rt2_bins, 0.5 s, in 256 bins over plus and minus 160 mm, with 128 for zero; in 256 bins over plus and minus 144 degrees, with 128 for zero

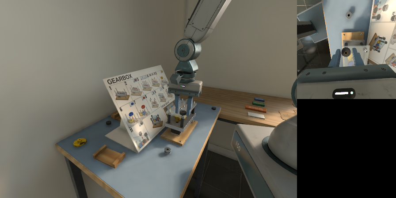R 339 -178 987, -1 0 -100, 96 -28 -1, 33. Base. Camera 345 320 1231, 24 -90 -37, -97 -25 -1

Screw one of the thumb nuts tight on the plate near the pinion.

0 128 128 128 128 128 145 255 128 128 128
